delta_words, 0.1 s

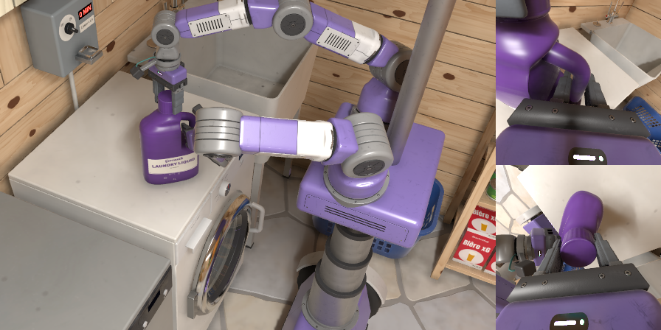R -146 943 1209, 0 100 1, -75 -1 66, 58. L -89 1051 1243, -41 39 83, 90 0 44, 28. Camera 1206, 5 69 72, 100 -7 0

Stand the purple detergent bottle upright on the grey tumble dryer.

R near 5 cw 2 open 17 L left 3 down 1 away 4 ccw 1 close 28
